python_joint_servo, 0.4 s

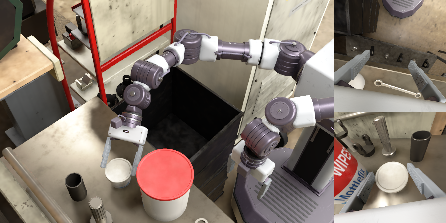R joints 94 54 -80 72 -43 9 -97, 756 -320 67, 75 44 -49, 50 -87 0, 85. L joints 143 -9 -138 84 -36 58 -172, 513 -28 75, 0 0 -100, 0 100 0, 104. Torso joints 531. Camera 1054 198 1093, -43 -44 -79, -72 69 1
right.servo_j([1.632, 0.937, -1.391, 1.257, -0.757, 0.151, -1.700])
right.gripper.move(0.085)
left.servo_j([2.498, -0.151, -2.403, 1.459, -0.631, 1.004, -3.003])
left.gripper.move(0.104)
torso.move(0.531)

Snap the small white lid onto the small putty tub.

right.servo_j([1.594, 0.938, -1.393, 1.257, -0.722, 0.149, -1.710])
right.gripper.move(0.070)
left.servo_j([2.493, -0.155, -2.407, 1.450, -0.630, 1.008, -3.006])
